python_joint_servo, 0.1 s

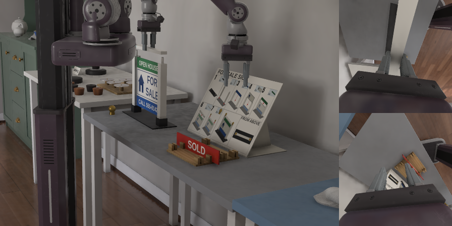R joints 9 22 53 57 0 48 -99, 504 -258 304, 1 0 -100, -100 0 -1, 51. L joints 66 2 38 114 0 27 52, 177 445 332, 0 -1 -100, -88 -47 1, 29. Torso joints 841. Base. Camera 327 -1978 602, -2 97 -23, 100 2 2
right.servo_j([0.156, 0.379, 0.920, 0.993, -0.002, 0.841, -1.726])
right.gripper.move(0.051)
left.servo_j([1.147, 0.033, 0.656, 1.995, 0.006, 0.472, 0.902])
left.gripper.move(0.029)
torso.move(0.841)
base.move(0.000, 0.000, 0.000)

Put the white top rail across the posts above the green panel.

left.servo_j([1.146, 0.038, 0.661, 1.993, 0.006, 0.463, 0.904])
left.gripper.move(0.019)
